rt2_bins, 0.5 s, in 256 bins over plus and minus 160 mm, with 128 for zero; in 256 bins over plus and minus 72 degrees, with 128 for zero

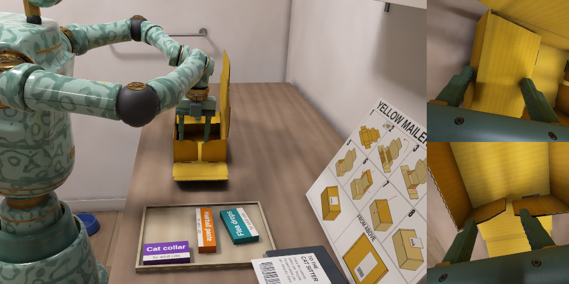R 526 -81 85, -7 0 -100, 100 -4 -7, 61. L 550 124 77, 27 -29 -92, -5 -96 28, 70. Base. Camera 472 -1164 542, 9 91 -40, 100 -10 1

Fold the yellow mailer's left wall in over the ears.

0 128 128 128 128 128 128 112 127 135 102 150 111 129 138 128 128 128
